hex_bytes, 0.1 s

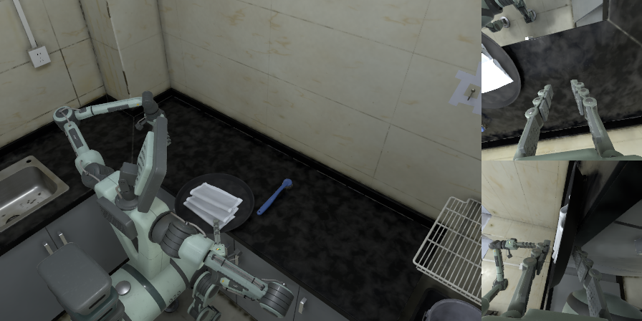R -118 1296 984, -12 0 99, 0 100 0, 49. L -373 1123 1368, 11 98 13, -76 0 65, 40. Camera 2027, -1 68 74, 100 1 0

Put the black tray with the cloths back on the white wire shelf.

800800800800800800DB2800800800800800800A65
